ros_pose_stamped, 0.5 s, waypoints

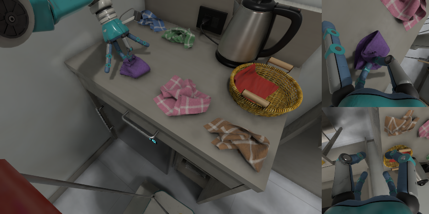R 360 -199 334, 33 8 -94, 82 48 33, 59, tips 0 -36 123, 37 0 123, 0 36 123, -37 0 123. L 464 364 174, -9 -52 -85, -14 -84 53, 1, tips 0 -1 118, 94 0 110, 0 -15 121, -93 0 112. Base. Head 31 54. Camera 138 38 514, 50 30 -81, 52 -85 0
right_pose: {position: {x: 0.3595, y: -0.1985, z: 0.3335}, orientation: {x: 0.497, y: 0.850, z: 0.120, w: 0.126}}
right_gripper: {position: 0.0591}
right_thumb: {thumb_x: 0.0000, thumb_y: -0.0364, thumb_z: 0.1234}
right_index: {index_x: 0.0369, index_y: 0.0000, index_z: 0.1227}
right_middle: {middle_x: 0.0000, middle_y: 0.0361, middle_z: 0.1229}
right_ring: {ring_x: -0.0369, ring_y: 0.0000, ring_z: 0.1227}
left_pose: {position: {x: 0.4636, y: 0.3645, z: 0.1741}, orientation: {x: 0.959, y: -0.081, z: -0.024, w: 0.272}}
left_gripper: {position: 0.0009}
left_thumb: {thumb_x: 0.0000, thumb_y: -0.0010, thumb_z: 0.1183}
left_index: {index_x: 0.0944, index_y: 0.0000, index_z: 0.1102}
left_middle: {middle_x: 0.0000, middle_y: -0.0153, middle_z: 0.1213}
left_ring: {ring_x: -0.0929, ring_y: 0.0000, ring_z: 0.1115}
base: {forward: 0.0000, left: 0.0000, turn_left: 0.000}
head: {pan: 0.548, tilt: 0.951}

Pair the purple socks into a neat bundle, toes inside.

right_pose: {position: {x: 0.3597, y: -0.1981, z: 0.3336}, orientation: {x: 0.497, y: 0.850, z: 0.120, w: 0.126}}
right_gripper: {position: 0.0592}
right_thumb: {thumb_x: 0.0000, thumb_y: -0.0364, thumb_z: 0.1233}
right_index: {index_x: 0.0372, index_y: 0.0000, index_z: 0.1227}
right_middle: {middle_x: 0.0000, middle_y: 0.0365, middle_z: 0.1230}
right_ring: {ring_x: -0.0372, ring_y: 0.0000, ring_z: 0.1227}
left_pose: {position: {x: 0.4657, y: 0.3724, z: 0.1714}, orientation: {x: 0.959, y: -0.075, z: -0.023, w: 0.272}}
left_gripper: {position: 0.0000}
left_thumb: {thumb_x: 0.0000, thumb_y: -0.0058, thumb_z: 0.1143}
left_index: {index_x: 0.0957, index_y: 0.0000, index_z: 0.1088}
left_middle: {middle_x: 0.0000, middle_y: -0.0083, middle_z: 0.1180}
left_ring: {ring_x: -0.0953, ring_y: 0.0000, ring_z: 0.1091}
base: {forward: -0.0008, left: 0.0000, turn_left: 0.000}
